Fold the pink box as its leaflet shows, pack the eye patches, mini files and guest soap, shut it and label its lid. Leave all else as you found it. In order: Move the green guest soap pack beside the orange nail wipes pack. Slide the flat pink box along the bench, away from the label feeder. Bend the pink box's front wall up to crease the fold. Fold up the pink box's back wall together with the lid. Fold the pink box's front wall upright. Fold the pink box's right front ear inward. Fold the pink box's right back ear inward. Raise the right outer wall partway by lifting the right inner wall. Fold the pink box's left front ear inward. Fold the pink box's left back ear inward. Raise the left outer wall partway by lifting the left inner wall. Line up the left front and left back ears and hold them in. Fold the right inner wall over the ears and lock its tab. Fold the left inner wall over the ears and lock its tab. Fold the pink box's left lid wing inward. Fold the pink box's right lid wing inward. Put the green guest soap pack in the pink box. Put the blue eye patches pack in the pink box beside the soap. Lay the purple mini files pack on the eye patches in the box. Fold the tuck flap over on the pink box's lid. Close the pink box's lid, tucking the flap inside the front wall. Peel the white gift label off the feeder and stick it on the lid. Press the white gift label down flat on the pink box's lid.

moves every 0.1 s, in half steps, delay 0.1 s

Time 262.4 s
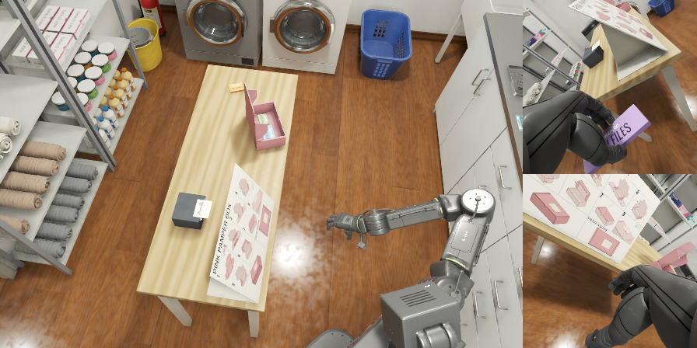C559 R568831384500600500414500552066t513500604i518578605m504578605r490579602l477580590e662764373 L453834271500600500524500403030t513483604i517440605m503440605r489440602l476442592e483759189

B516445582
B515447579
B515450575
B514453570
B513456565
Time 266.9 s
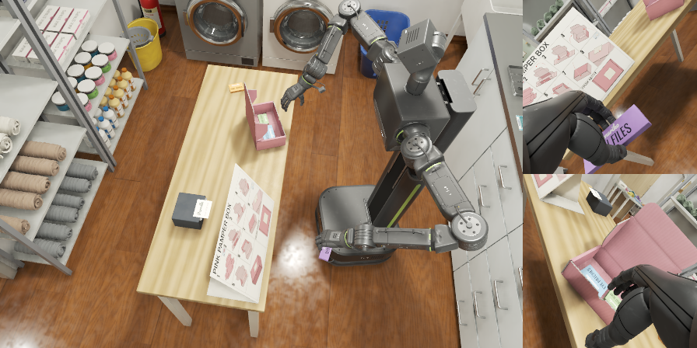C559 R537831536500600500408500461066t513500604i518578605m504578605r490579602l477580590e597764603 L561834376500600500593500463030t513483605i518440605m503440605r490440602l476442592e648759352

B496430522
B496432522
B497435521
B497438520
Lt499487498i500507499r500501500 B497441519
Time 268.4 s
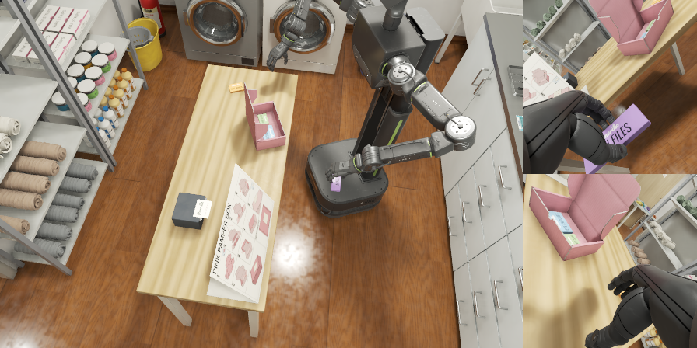C559 R523832597500600500417500444066t513500604i518578605m504578605r490579602l477580590e568764676 L576834444500600500598500481030t513483605i517440605m503440605r490440602l476442592e666759439

B499486504
B499491503
B500495502
hold
hold
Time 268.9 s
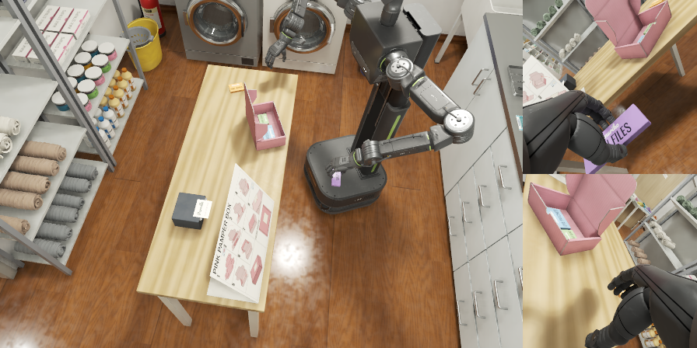C559 R521831601500600500418500443066t513500604i518578605m504578605r490579602l477580590e565764682 L577834449500600500598500482030t513483605i517440605m503440605r490440602l476442592e666759446

hold
hold
hold
L476500537500494500500
L447504572500488500500
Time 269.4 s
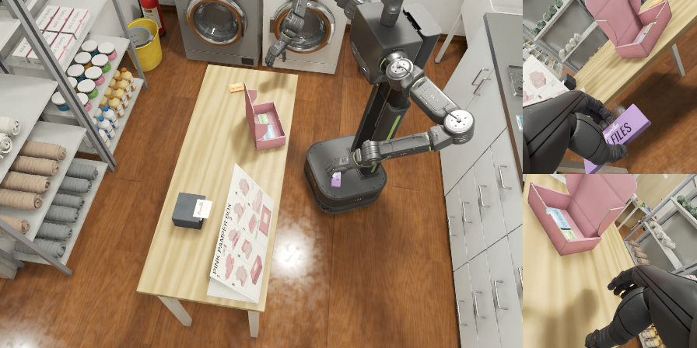C559 R521831600500600500418500443066t513500604i518578605m504578605r490579602l477580590e565764682 L576834449500600500598500482030t513483605i517440605m503440605r490440602l476442592e666759446

L424506602500484500500
L416504614500480502500
L415502618500480502500
L414502616500478502500
L414502616500478502500
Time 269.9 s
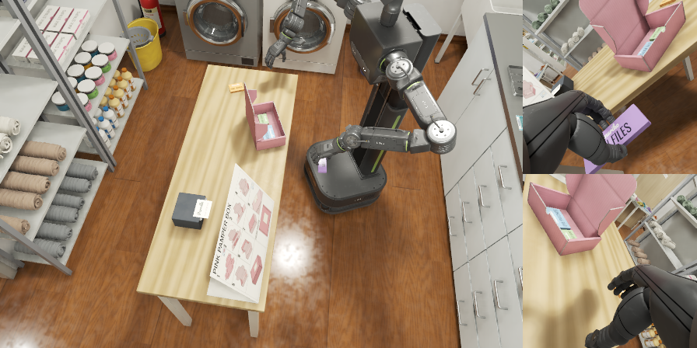C559 R521831600500600500418500443066t513500604i518578605m504578605r490579602l477580590e565764682 L562836468501600500600499493030t513483605i517440605m503440605r490440602l476442592e653766441

L412504616500478502500
L412504616500478502500t499487497m501505498e349566505
L414506616500480502500e342564523
L414504616500480502500e342560537
L416504618500480502500e343558553
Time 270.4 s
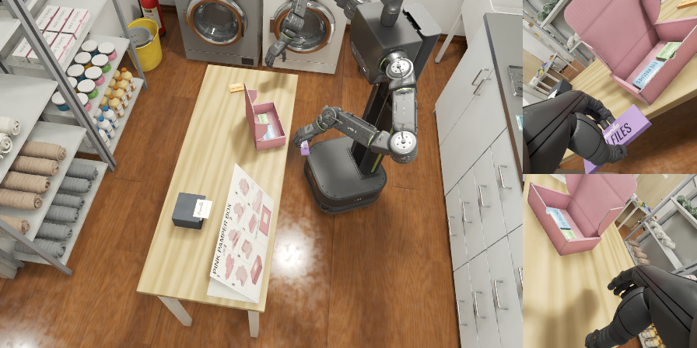C559 R521831600500600500418500443066t513500604i518578605m504578605r490579602l477580590e565764682 L544837490501600500600499508030t512483605i518440605m504440604r490440602l476442592e625779440

L415504618500480502500e343544567
L415506618500480500500e343518577
L412510612500482500500e346486585
L404512604500486500500e355464591
L396518593e368452597
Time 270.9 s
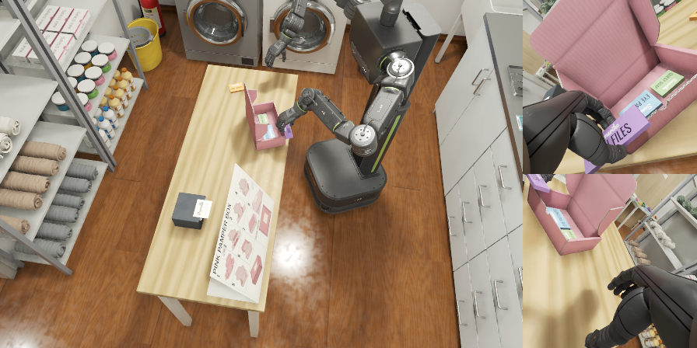C559 R521831600500600500418500443066t513500604i518578605m504578605r490579602l477580590e565764682 L526839513501600500598499521030t512483605i518440605m504440604r490440602l476442592e594786452

L395522577500496502500e390456596
L422516552
hold
L485502509500500502500
hold
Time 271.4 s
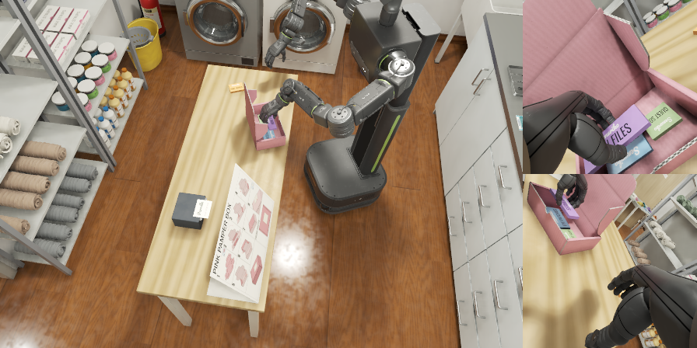C559 R521832601500600500418500443066t513500604i518578605m504578605r490579602l477580590e565765682 L510842526501600500597500524030t512483605i518440605m504440604r490440602l476442592e574780468

hold
hold
hold
hold
L501498496
R503498495 L503498495
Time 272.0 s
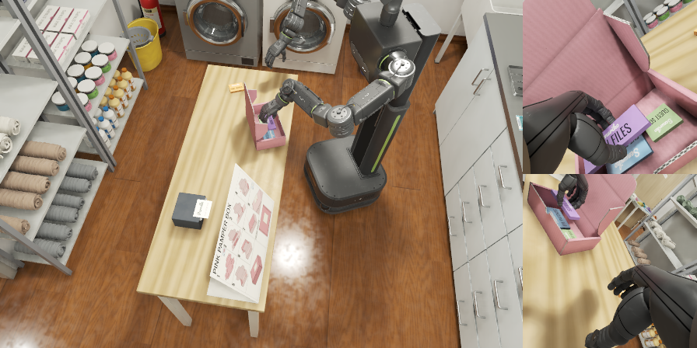C559 R521832601500600500418500443066t513500604i518578605m504578605r490579602l477580590e565765682 L510842526500600500597500524030t512483605i518440605m504440604r490440602l476442592e574780469

hold
Lt501487497m500504499r500502499
L502500498
hold
hold
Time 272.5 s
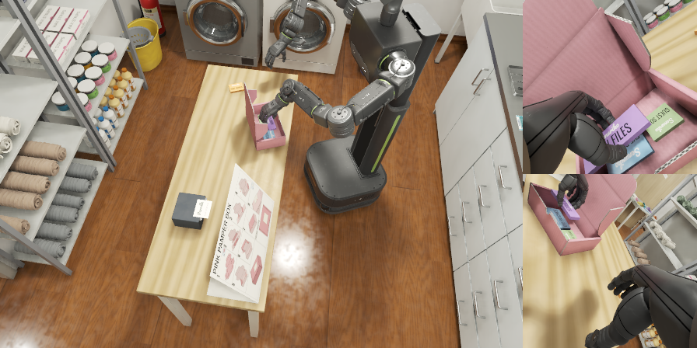C559 R521831600500600500418500443066t513500604i518578605m504578605r490579602l477580590e565764682 L510842525500600500597500524030t513483605i518440605m504440604r490440602l476442592e574779469

hold
L495532497
L489562496
L489576496
L493568495
L498552498
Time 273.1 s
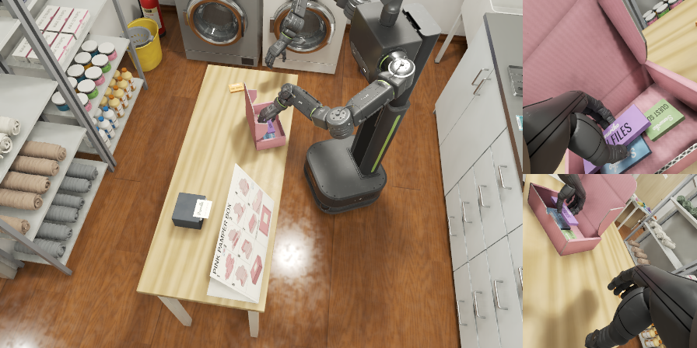C559 R521831600500600500418500443066t513500604i518578605m504578605r490579602l477580590e565764682 L508849525500600500597500524030t513483605i518440605m504440604r490440602l476442592e574784470

L502540498e498518511
L502526498
hold
hold
hold
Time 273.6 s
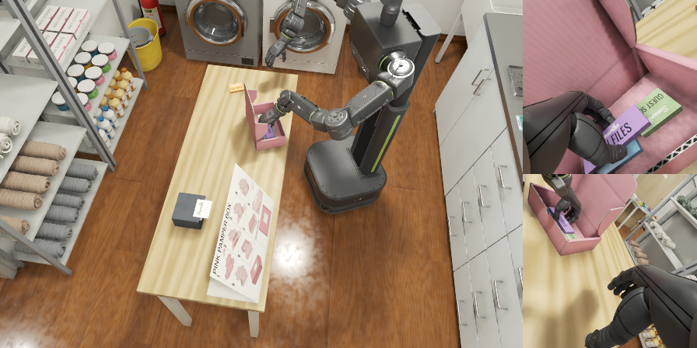C559 R521831600500600500418500443066t513500604i518578605m504578605r490579602l477580590e565765682 L508857524500600500597500524030t513483605i518440605m504440604r490440602l476442592e573788472

hold
Lt500490498i500505499m500503499r500501500
Lt500497500i500502500m500501500r500501500
Lt500501500i500499500m500499500r500499500l500499500
Lt500501500i500499500m500499500l500498500
Lt500501500i500498500m500498500r500498500l500497500
Lt500502500i500497500m500497500r500497500l500497500
Lt500506500i500494500m500494500r500494500l500493500
Li500494500r500493500l501492500
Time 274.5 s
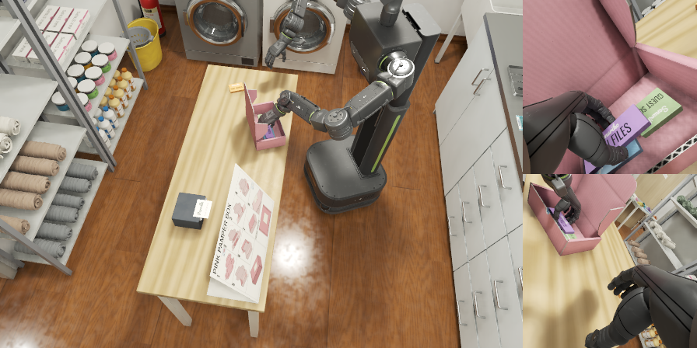C559 R521831600500600500418500443066t513500604i518578605m504578605r490579602l477580590e565765682 L508858524500600500597500524035t513486605i518437605m504437605r490438602l476439592e573788472

Lt500503500m500496501
Ll500495500
Lm500499500
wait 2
R495504485493492505500t500505500i500495500m500495500r500494500l500496502 L508456501t500505500i500495500m500494500r500494500l501497500
R486508468486482511500 L512412502t500511500i500489500m500489500r500489500l500490498
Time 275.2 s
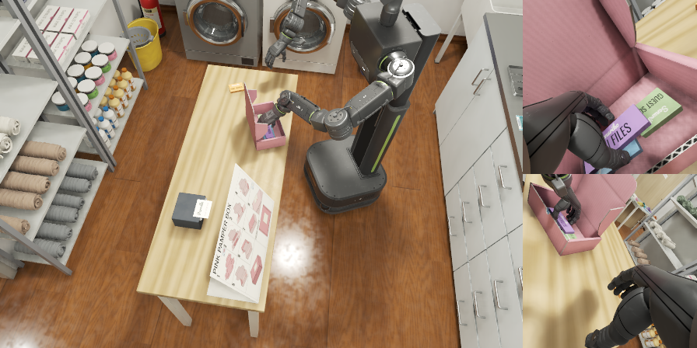C559 R521831600500600500418500443066t513500604i518578605m504578605r490579602l477580590e565765682 L508858524500600500597500524046t513490605i518432605m504432605r490431602l477429592e573788472

R480510455480476516500t499505500i500495500m500495500r500495500l500496501e484516489 L520376509500506502500t500515500i500485500m500485500r500487500l500487496e504436473
R478512451479472518500t499501500i500499500m499500500r500497500l500496501 L526366512499512504500t500516498i500487499m500484500r500485500l500488495e507430470
R477512449477472518500t500514500i500493500m500496500 L534364521499520506500t500510498i500491498r500489500l500492496e509420470
R478512451477472518500t500502500i500498500m500498500 L539364524499526508500i500495499e510406474
R477512449477472518500t501511499i500494499m500496499 L539364526500530510500m500499500e514404475
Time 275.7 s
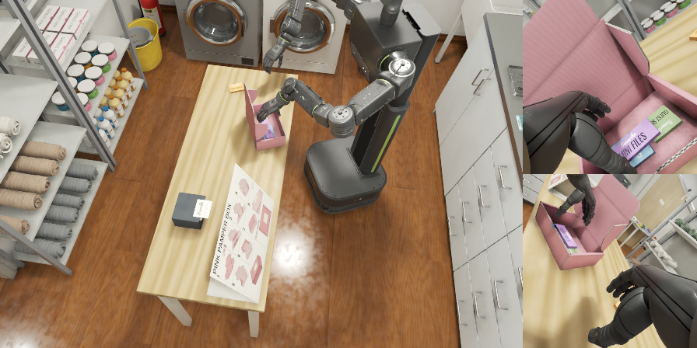C559 R517834592492599488427486433052t512508605i518572605m503573605r490572602l477574592e562767680 L511837526498600500598502519081t513509604i518414605m503412605r489412602l477413587e574777467

R477512449477472518500t500496500i500501500m500499500 L530364523497530509500e515410481
R477514449477472518500 L505366515499524506500e512422490
R477514449477472518500m500501500 L474370502498516502500e506434499
R477514449477472518500 L444380491500510498500e496442513
R476514451477472518500 L422392481499504496500e490450522
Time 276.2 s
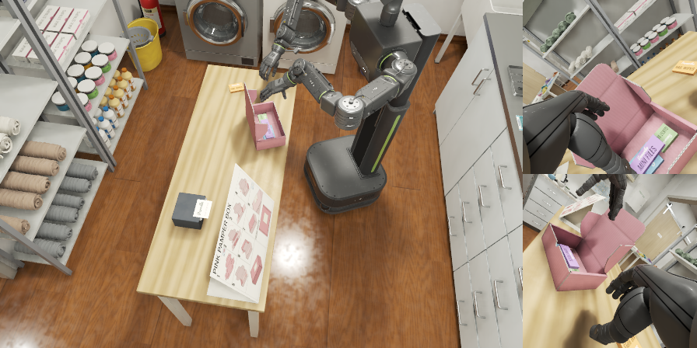C559 R512836582485594470444467424049t513509605i518570605m503570605r490571602l477573592e557772676 L514811530492600500600508502081t513511603i518411604m503410605r489410602l477412586e577760464

R476516451477470518500 L402420472501500496500e481464532
R476516451474472517500 L388450464502496498500
R475520445476472516500 L382486459500494500500
R471526438476474516500 L387522456500494502500
R470540428482480513500 L417564465
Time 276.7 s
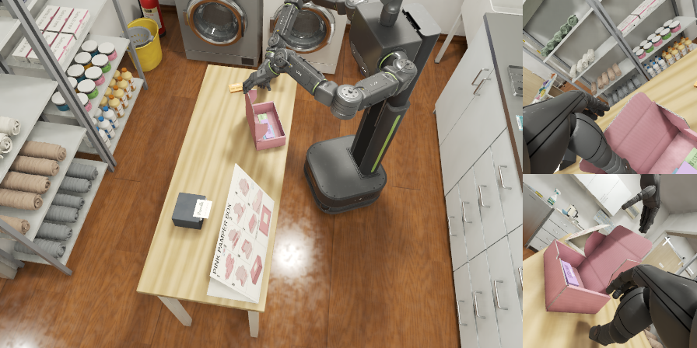C559 R506839571482586452464449422050t513508605i518570605m503571605r490571602l477573592e554783670 L494796525496600500600504501081t513511603i518411604m503410605r489410602l477412586e573754470

R471552424 L452594478
R480550441 L480584487
R490542463 L495554495
R498532486500500502500
R502528498
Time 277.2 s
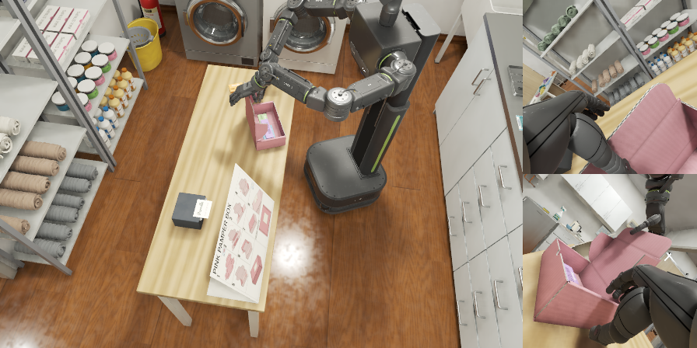C559 R501848559482581444474441423050t513508605i518570605m503571605r490571602l477573592e549796659 L483809521495600500600505503081t513511603i518411604m503410605r489410602l477412586e569762474

R502524500
R502526500
hold
Rm500496501
Ri500496500m500494502 L499502496
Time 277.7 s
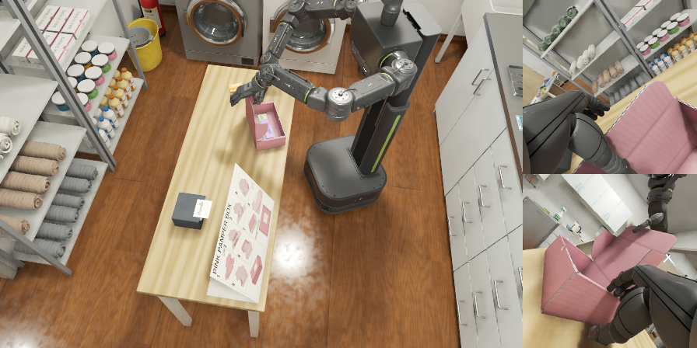C559 R501851559481580443475440424054t513508605i518574605m503575604r490571602l477573592e550799657 L484810521494600500600506503081t513511603i518411604m503410605r489410602l477412586e569763474

R501518496i500494500m500492502
Rm500491502
Ri500493500m500490502
Ri500492500
Rm500489502
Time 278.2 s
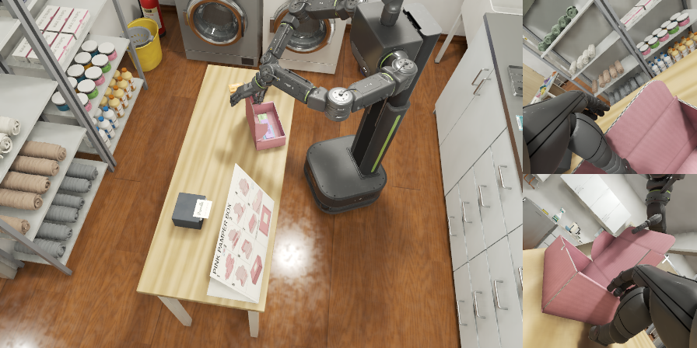C559 R501851559481579442476439425053t513508605i518573605m503575605r490571602l477573592e550800657 L484810521494600500600506503081t513511603i518411604m503410605r489410602l477412586e569763474

Ri500492500m500488501 L497500496
Ri500492500m500488501 L497500494
Ri500491500m500487501
Rm500487501
Rm500486501
Ri500491500
Rm500486500
Rm500485500
L512510502
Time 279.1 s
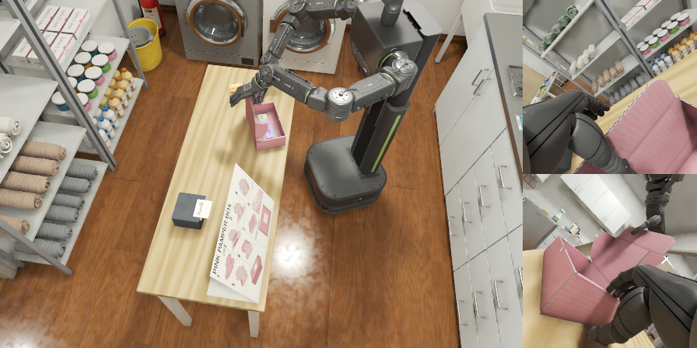C559 R501851559481579442476438425052t513508605i518571605m503573605r490571602l477573592e550800657 L483810521494600500600506503081t513511603i518411604m503410605r489410602l477412586e569763474

L538526508
Rm501484500 L548544510
Rm501484499 L540552507
Ri499492500 L531550505500500502500
Rm500483499 L536540508499500508500
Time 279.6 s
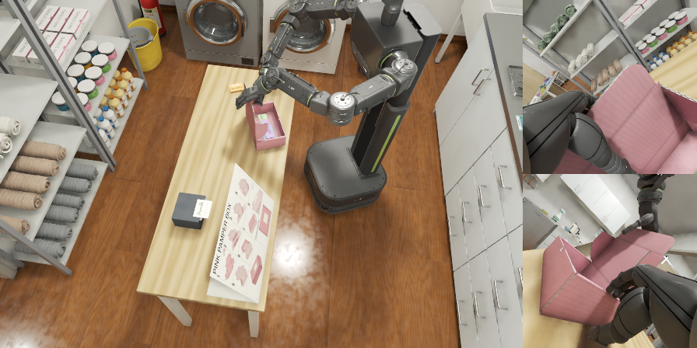C559 R501851559480579442476438425051t513508605i518570605m503573606r490571602l477573592e550800657 L490816522494600500600506503081t513511603i518411604m503410605r489410602l477412586e571765471

R502522498m500483499 L542530511499500518500
L540534511499500529500
Rm501483498 L524540508498500537500
L503542504499500541500
Ri501492499m502482497 L486544498499500543500e513554492
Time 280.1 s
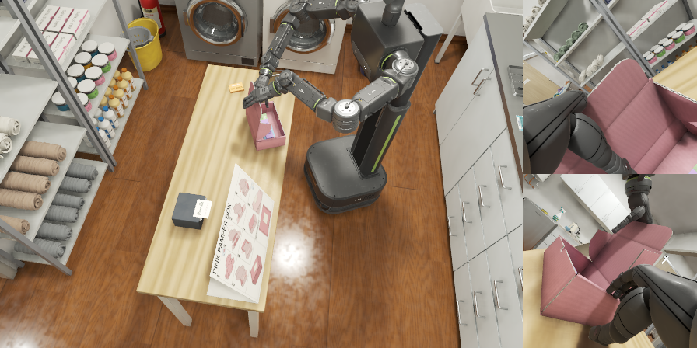C559 R501851559480579442476439425051t513508605i517570606m502573606r490571602l477573592e550800657 L496819524476597499597524503081t513511603i518411604m503410605r489410602l477412586e574770466

L471548495499500543500
L462548492499500545500
Rm502482497 L458534493500500547500
Ri500493500m501482498 L462528492498500549500
Ri500494500 L462528492498500549500
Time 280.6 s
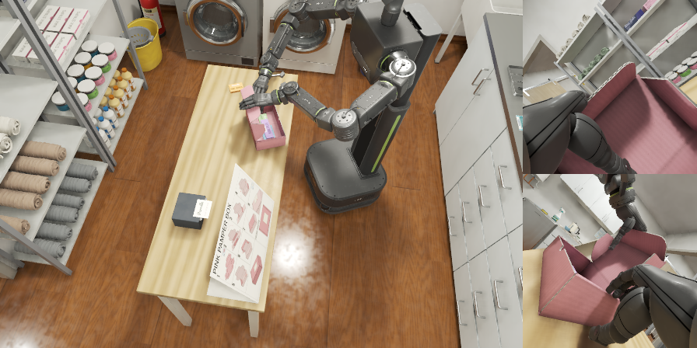C559 R501851558480579442476439425050t513508605i518569605m504572605r490571602l477573592e550800657 L490824524447585498585553503081t513511603i517409603m503411605r489410602l477412586e577781465

Rm501481498 L462532492498500549500i500503501e508568521
L460532493500502549500e505566528
L468530493499502541500
Rm501481497 L479522495500502526500i501503501
Ri499494500m500480497 L489514498500502514500i501504502
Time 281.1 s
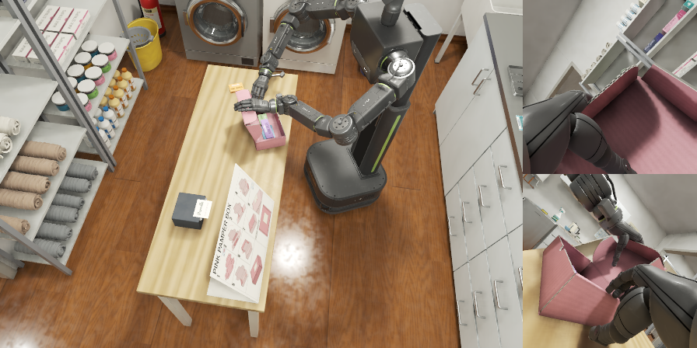C559 R501851558480579442476439425051t513508605i518570605m504572605r490571602l477573592e550800657 L482827522424565497564576502081t513511603i517408603m503411605r489410602l477412586e578793469

Li501506502
hold
Rm501480497 Li501507503
hold
Ri500495500 L502504500501500492500t500495501i501508503m500505500r500506500l500504502
Rm501479497 L512496500502500477500t500489501i501503501m500511500r500511500l500508504
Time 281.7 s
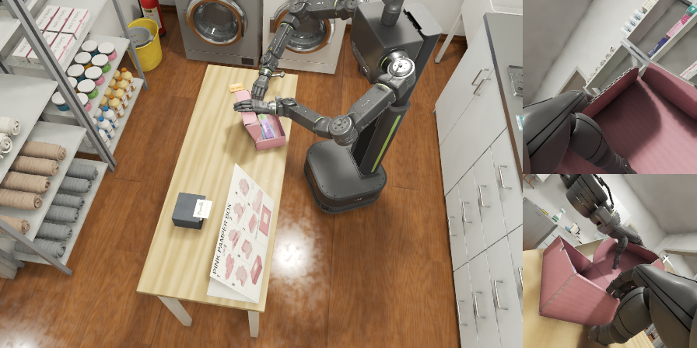C559 R501851558481579442476439425050t513508605i517570605m503572605r490571602l477573592e550800657 L481828522421561497561579502081t513511603i517408603m503411605r489410602l477412586e578796471

L523490502502500465500t500488502i500509503m500502500r500504500l500503502
L529486503503502457500t501472502i500520505m500504501
L529482503502502453500t502454495i500530505m500508501e494436477
Ri500495499 L529482503502502451500t503454490i500532503m500512500e491430481
Rm501478496 L529484503502502451500t499523499i500504500m500508499r500512500l500510504
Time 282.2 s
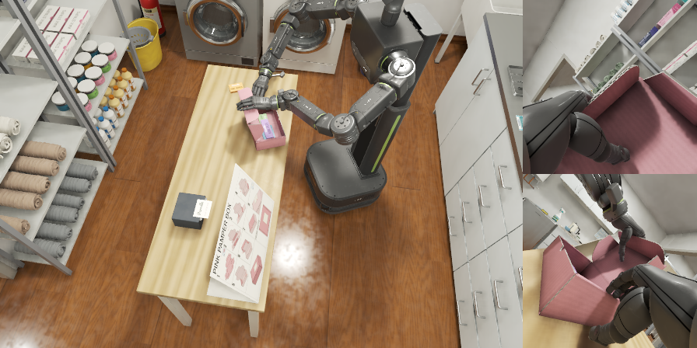C559 R501851558480579442476439425051t513508605i518570605m503572605r490571602l477573592e550800657 L486824523434575498575566503047t514478606i517417606m504420606r489416602l476416588e578788467

L529484503500502449500t498537502i500501496m500498499r500507500l500505502
L530464507500502451500t498541500i501493495m500494500r500502500l500501501
Rm501478496 L536434520500504453500t499515498i501495496
Ri499497501 L542412533500504453500t500504500i500495500e483406509
L544398543500506453500t500499500e481402521
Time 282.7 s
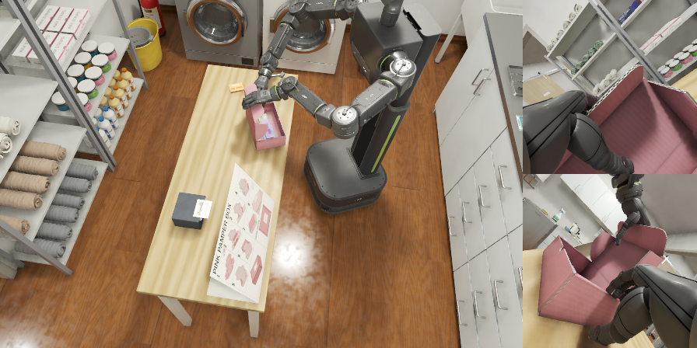C559 R500851558481579442476439425050t513508605i518569605m504571605r490571602l477573592e550800657 L493819524462592499592538503066t512501604i518423604m504422606r489422602l476420590e576775465

L524392545501506455500e475404535
L489390542501504459500
Rm501478497 L467404534501502469500
L471438521
Rm501477497
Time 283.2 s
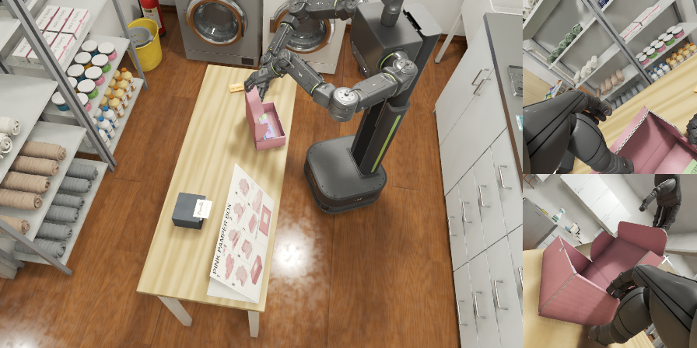C559 R501851558481579442476439425050t513508605i517570606m504572605r490571602l477573592e550800657 L496799532489599500599511500066t512500604i518421605m504422606r489421602l477421590e571758472

hold
Ri500497499
Rm500477496
hold
hold
Rm501477495
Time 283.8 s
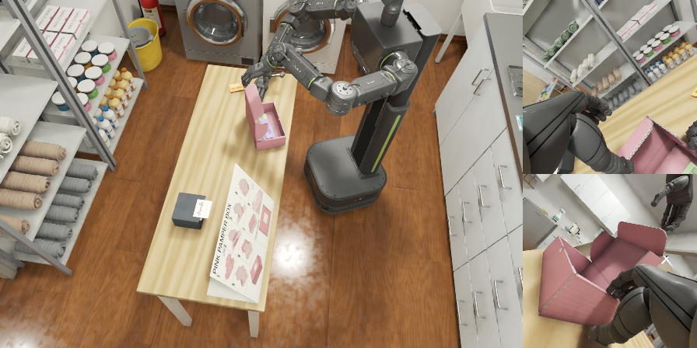C559 R501851558480579442476438425050t513508605i517570605m503571605r490571602l477573592e550800657 L494795534493600500600507500066t512500604i518421605m504422606r489421602l477421590e569755475

L498502500
Ri500498501
hold
L500502500
Rm501477495
Ri501498500
Ri501499500
L496502499
L471512495
Ri500499500 L444524491
L423536487500502500500
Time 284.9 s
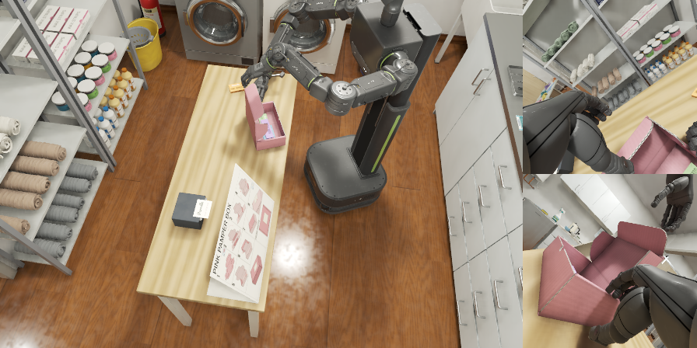C559 R500851558480579442476438425050t513508605i518570606m504571605r490571602l477573592e550800657 L493796534493600500600507500066t512500604i518421605m504422606r489421602l477421590e569756475

L423542487
Ri499499499m500476495 L452544492
L489544498
L515540504e501512494
Ri500499500 L527536506500500500500
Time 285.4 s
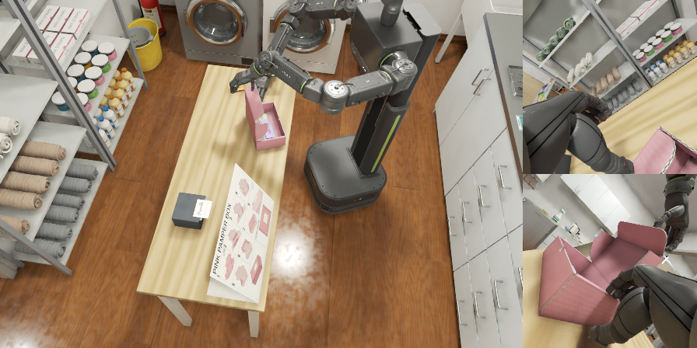C559 R501851558481579442476438425050t513508605i517570605m503571605r490571602l477573592e550800657 L482803532493600500600507499066t512500604i518421605m504422606r489421602l477421590e565761481

L538536508501500494500
Ri500500501 L546538510500500490500
L553540513500500486500
L555542513499500484500
L553546511499500482500
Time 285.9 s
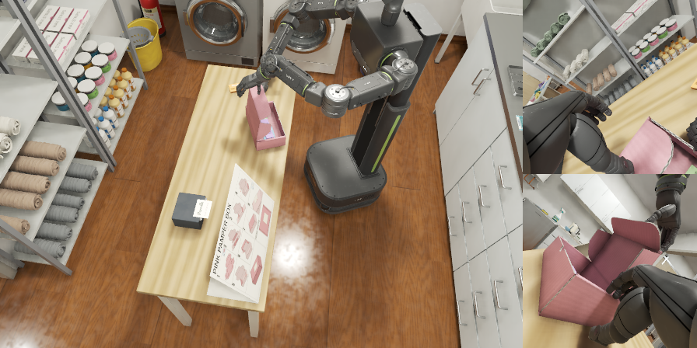C559 R501851558480579442476438425050t513508605i517570605m503571605r490571602l477573592e550800657 L490811534497600500600503499066t512500604i518421605m504422606r489421602l477421590e566763478

Ri501499500 L549552512501500482500t501500500
L546556510501500482500
L542554509501500484500
L530542507500500488500t501500501e500512500
hold
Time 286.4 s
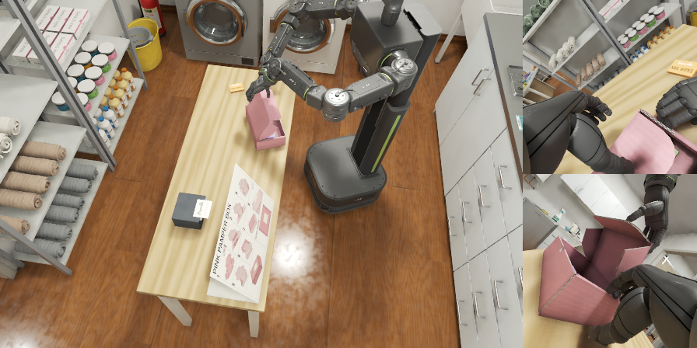C559 R501851558480579442476438425050t513508605i518570605m503571605r490571602l477573592e550800657 L500820537509600500600491499067t512501604i518421605m504422606r489421602l477421590e567767477

Lt501498501
Ri500501500
Ri500501500m502476496 Lt500496500
hold
L500504498500500500500
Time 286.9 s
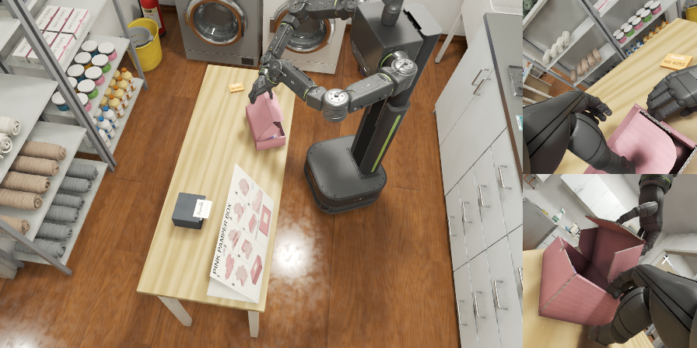C559 R501851558480579442476438425050t513508605i518571605m503571605r490571602l477573592e550800657 L502823537512599500599488499068t513502605i518421605m504422606r489421602l477421590e567768477

Ri500499500 L502514500500500498500t501496500
Rm500475495 L506526501499500494500
L506538501501500492500t501496501
L506542501501500492500t501496501
L504546501
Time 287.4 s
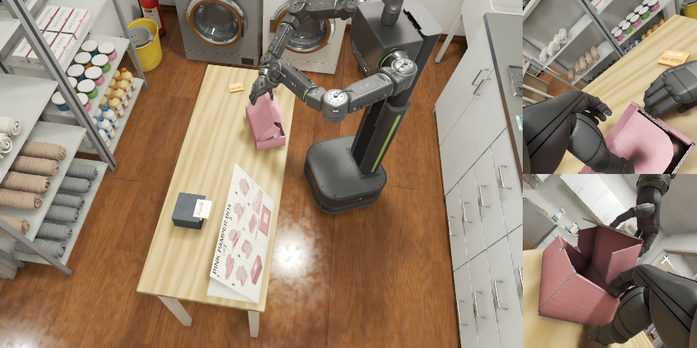C559 R501851558480579442476438425051t513508605i518571605m504572605r490571602l477573592e550800657 L503826538515599500599485499068t513502604i518421605m504422606r489421602l477421590e566769478

L504546499t500493501
Ri499499500m500474494 L504544499t500492501
L508542501501500504500t500491501
L512540500501500516500t500489501
L514538502500500526500e513516480
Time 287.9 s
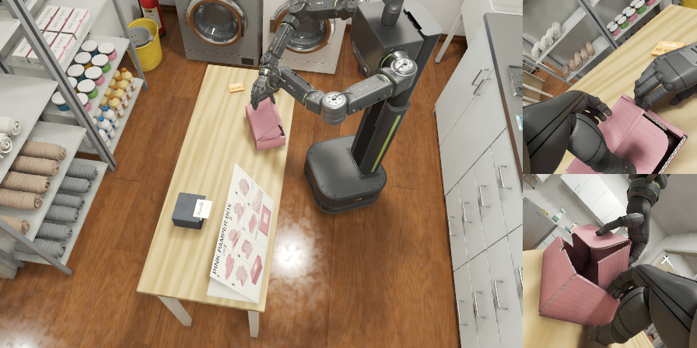C559 R501851558480579442476438425050t513508605i517571605m503571605r490571602l477573592e550800657 L505834538517598500598483499071t513505604i518421605m504422606r489421602l477421590e566773479

Rm502475494 L518536501500500536500t499487501e518524475
Ri501499500 L521534503501500542500t499487501e520530474
L523532502501500542500t499487501
L523530504500500538500t499487501
L517522503500500526500
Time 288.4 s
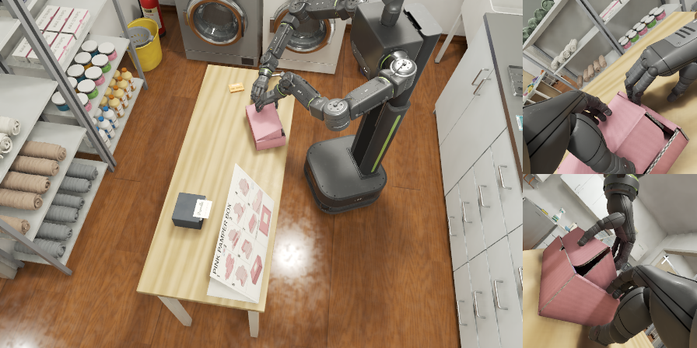C559 R501851558480579442476439425050t513508605i518570605m503571605r490571602l477573592e550800657 L509840539495600500600505500068t513502604i518421605m504422606r489421602l477421590e570778474

Lt499489501i500501500m500500499
Rm501475495
Ri500501500
Lt500492501
Li500502500m500501500
